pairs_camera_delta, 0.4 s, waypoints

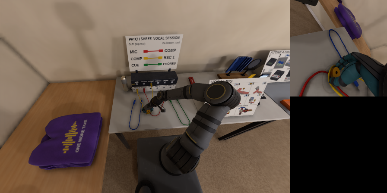R 26 118 772, 8 49 87, -99 17 0, 35, tips 11 16 105, 18 63 105, 4 63 105. Base. Head -5 52. Camera 700, 0 -61 -79

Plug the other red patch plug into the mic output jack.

position x=+0 y=+2 z=+3 rotation rx=+0.0 ry=+0.3 rz=-0.1 grip=-9 thumb thumb_x=+2 thumb_y=+6 thumb_z=+0 index index_x=+0 index_y=-5 index_z=+1 middle middle_x=+0 middle_y=-5 middle_z=+0 | base forward=+0 left=+0 turn_left=+0.0
